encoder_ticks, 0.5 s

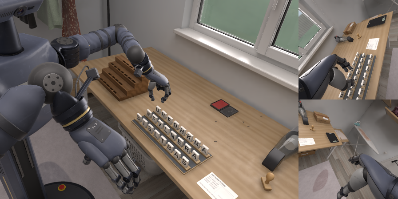R joints 102 50 -68 112 76 -98 58, 513 -203 1225, 0 0 -100, 100 0 0, 96, tips 15 -12 123, 21 106 124, 4 106 125, -13 107 122, -28 104 102. L joints 84 81 -78 134 57 -83 73, 449 332 1056, 2 1 -100, -95 -32 -2, 27, tips 15 -25 125, 24 -67 126, 6 -67 125, -10 -40 66, -21 -39 60. Torso joints 720. Base. Camera 680 -490 1646, -26 78 -58, 93 36 8
3208,2622,1280,3325,2918,930,2706,96,15,-12,123,21,106,124,4,106,125,-13,107,122,-28,104,102,3001,2965,1159,3576,2693,1099,2879,27,15,-25,125,24,-67,126,6,-67,125,-10,-40,66,-21,-39,60,720,0,0,2048

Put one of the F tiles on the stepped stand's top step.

3208,2622,1279,3325,2918,930,2706,96,15,-12,123,21,106,124,4,106,125,-13,107,122,-28,104,102,2873,3010,1084,3546,2506,1115,3097,25,15,-27,125,24,-66,126,6,-67,125,-10,-41,66,-21,-39,60,720,0,0,2048
